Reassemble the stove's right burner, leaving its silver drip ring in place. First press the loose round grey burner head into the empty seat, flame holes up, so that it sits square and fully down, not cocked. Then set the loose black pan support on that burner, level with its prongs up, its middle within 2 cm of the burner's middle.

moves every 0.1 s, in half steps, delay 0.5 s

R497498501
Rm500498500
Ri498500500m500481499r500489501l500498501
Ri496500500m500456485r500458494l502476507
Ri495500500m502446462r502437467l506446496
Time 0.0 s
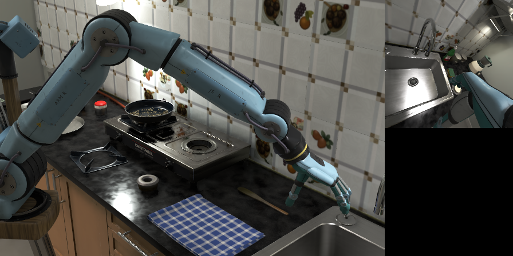C524 R575650488500600500600500493096t515488623i521606624m504606625r487607622l472604602e463557499

Rm502461457r503452448l507440467
Ri498500500m502484471l505464455
Rr501497481l501491466
Rm500499494l500501485
Rm500500495r500500498l500501496
R490502513r500501496l500501498
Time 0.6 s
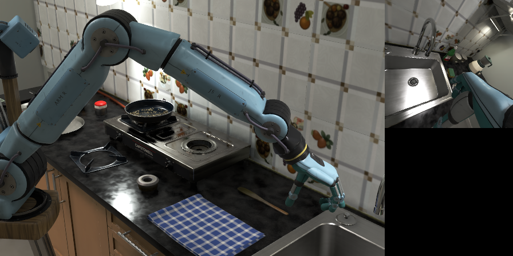C524 R575650488500600500600500493073t515488623i516604624m506547590r489542589l477547596e463557499

R474510534503498499500
R455520561504498500500r500500498
R439528582506496501500
R428534597508496501500
R423538601509494500500
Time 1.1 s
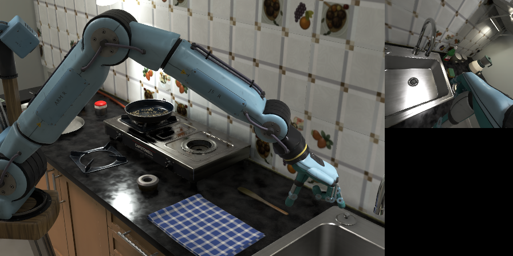C524 R575651488500600500600500493072t515488623i515606624m506543574r490540568l479539561e463556499

R423538603509494500500
R422538605509494500500
R423538603508496501500
R423538603508496501500
R423538603510496502500
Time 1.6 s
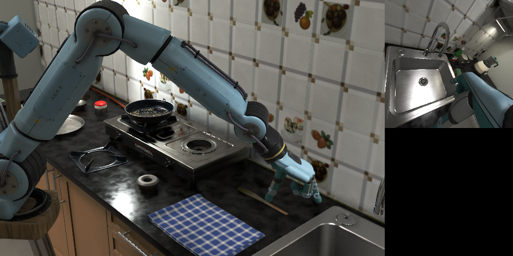C524 R562657506500600505600501496072t515488623i515606624m506543574r490540566l478539560e456551504

R423538603511494500500
R423538603509494500500
R423538603509494500500
R422538605508496501500
R424538604508496501500
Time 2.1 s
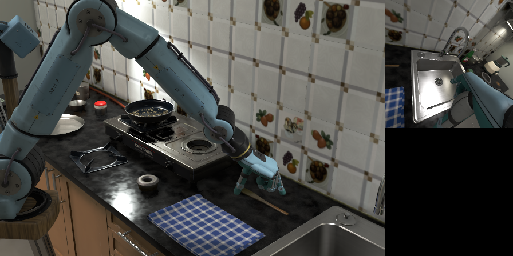C524 R543667532499599513600501500072t515488623i515606624m506543574r490540566l478539560e451548511

R424540604508496501500
R425540602509494500500
R423540603511494500500
R423538603511494500500
R423538603508496501500
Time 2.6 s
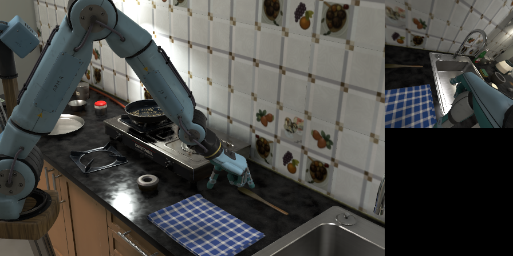C524 R526676555498598519600501504072t515488623i515606624m506543574r490540566l478539560e449548519

R423538603508496501500
R423540603508496501500
R423540601509494500500
R423540603509494500500
R423538603509496500500
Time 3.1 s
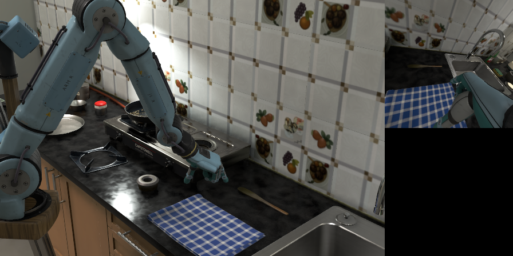C524 R509685579497597526600501508072t515488623i515606624m506543574r490540566l478539560e451551530

R423538603509496500500
R423538603511496500500
R423540601511494500500
R423540601509494500500
R424540604509494500500
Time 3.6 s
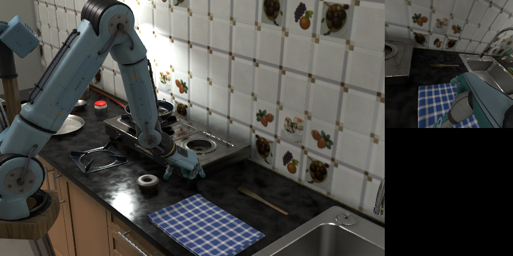C524 R494694600495595531599501511072t515488623i515606624m506543574r490540566l478539560e453558545

R423538603508496501500
R428536597508496501500
R434532589508496501500
R446528572507496499500
R457520555
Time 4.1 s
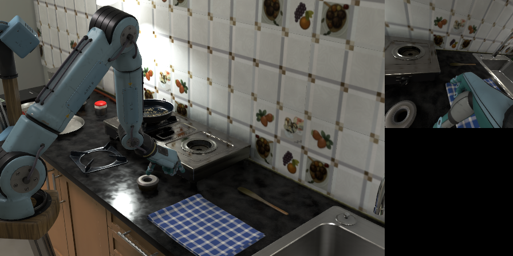C524 R477703623494593537599500515072t515488623i515606624m506543574r490540566l478539560e453568562

R472512533504498500500
R486504516
hold
hold
hold
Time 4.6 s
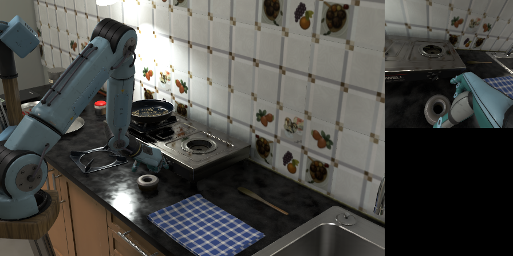C524 R462710643492590542598500518072t515488623i515606624m506543574r490540566l478539560e450578576

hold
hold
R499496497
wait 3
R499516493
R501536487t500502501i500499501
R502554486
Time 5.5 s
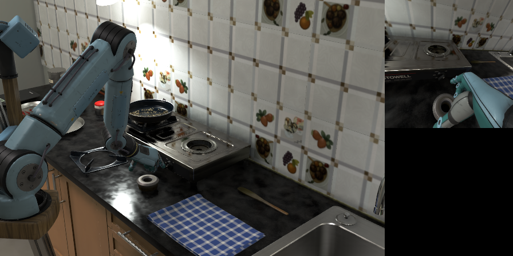C524 R462711644492590543598500519072t515488623i515606624m506543574r490540566l478539560e450579577

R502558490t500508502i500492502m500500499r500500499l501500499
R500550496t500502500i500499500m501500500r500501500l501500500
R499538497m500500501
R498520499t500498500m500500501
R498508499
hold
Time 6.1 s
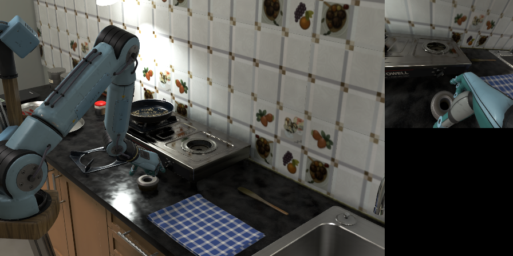C524 R462719642492590543598500519066t515491624i515601625m506543574r490540566l479539560e453586580

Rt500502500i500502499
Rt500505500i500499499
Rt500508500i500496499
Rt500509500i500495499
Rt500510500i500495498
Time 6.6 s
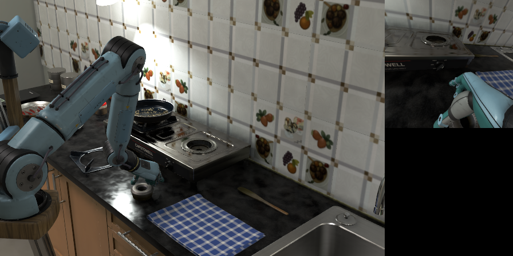C524 R462724642492590543598500519064t515491624i515598626m506543575r490541566l479539560e455591582

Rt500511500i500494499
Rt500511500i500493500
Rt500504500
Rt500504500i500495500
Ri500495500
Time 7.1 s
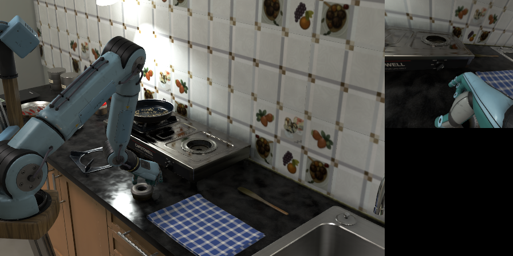C524 R462724642492590543598500519049t515503624i516590626m506543575r490541566l479539560e455591582

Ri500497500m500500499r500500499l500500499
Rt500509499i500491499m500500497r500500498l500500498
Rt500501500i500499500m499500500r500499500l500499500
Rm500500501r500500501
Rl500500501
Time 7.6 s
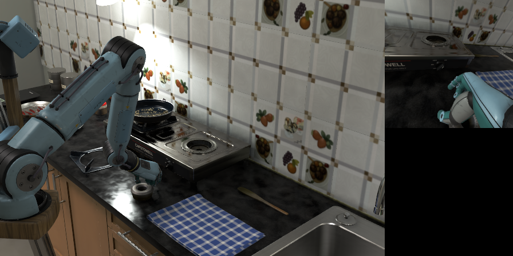C524 R462724642492590543598500519035t515513624i516582625m506543575r490541566l479539560e455591582

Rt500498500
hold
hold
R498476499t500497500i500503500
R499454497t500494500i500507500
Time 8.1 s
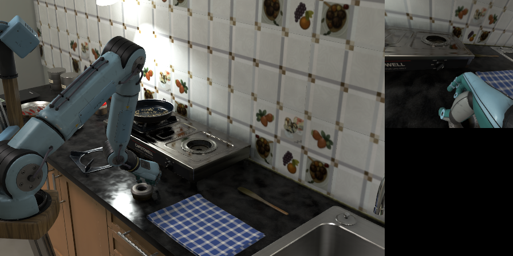C524 R462724642492590543598500519031t515515624i516579625m506543574r490540566l479539560e455591582

R497438492500498500500t500491500i500510500
R497438483500494500500t500489500i500510500
R492454468500482500500t500489500i500510500
R491470456500470500500t500489500i500510500
R490488445500462500500t500489499i500510499
R487494441500460500500t500490499i500509498
R487498446500466500500
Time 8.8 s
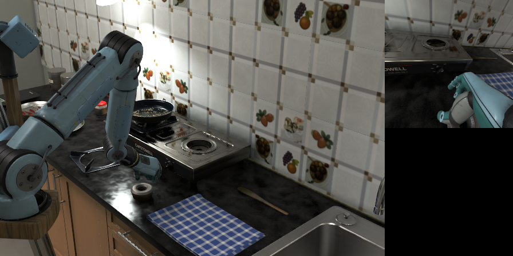C524 R462715641491590543598500520046t515505624i515589626m506544574r490540566l479539560e453582578

R489498456500472500500
R493498473
hold
hold
hold
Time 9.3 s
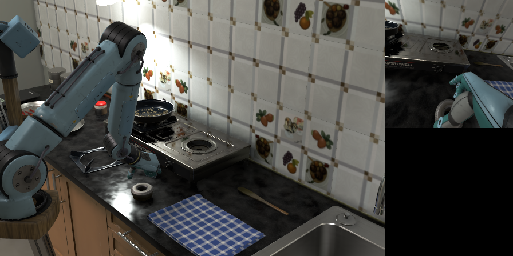C524 R459712630481590539590500544071t515488623i515605624m506544574r490540566l479539560e460578566

hold
hold
hold
R497500501
hold
hold
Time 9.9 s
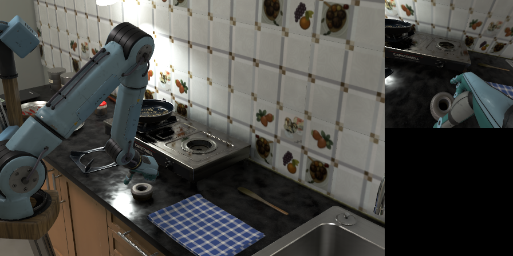C524 R458712626478590538586500550072t515488623i515605624m506544574r490540566l479539560e463577563

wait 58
R500516500500498500500
R500534500t500503501i500497501
R501550498
R501552498500498500500
R500544500
R500534500
R498518499
